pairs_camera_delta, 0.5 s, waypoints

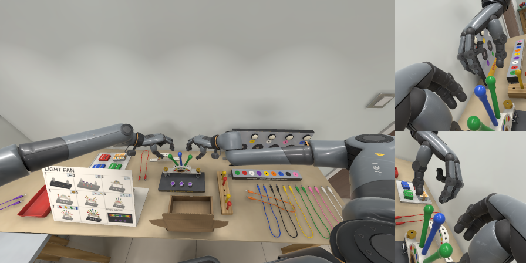R -17 107 661, -37 69 62, -70 -65 30, 43, tips 16 17 123, 26 77 124, 6 77 125, -13 41 66. L -155 101 659, 36 71 61, -74 61 -27, 44, tips 17 -17 124, 26 -77 125, 6 -77 125, -13 -41 66. Base. Camera 780, 0 -74 -67

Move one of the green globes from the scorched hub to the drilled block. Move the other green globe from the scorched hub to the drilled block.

R: position x=-2 y=+2 z=+3 rotation rx=+0.0 ry=+0.1 rz=+0.4 grip=+1 thumb thumb_x=+0 thumb_y=-1 thumb_z=+0 index index_x=+0 index_y=+1 index_z=+0 middle middle_x=+0 middle_y=+0 middle_z=+0 ring ring_x=+0 ring_y=+0 ring_z=+0 | L: position x=-1 y=+5 z=+6 rotation rx=+0.2 ry=+0.2 rz=-1.0 grip=+1 thumb thumb_x=+0 thumb_y=+1 thumb_z=+0 index index_x=+0 index_y=-1 index_z=+0 middle middle_x=+0 middle_y=+0 middle_z=+0 ring ring_x=+0 ring_y=+0 ring_z=+0 | base forward=+0 left=+0 turn_left=+0.0
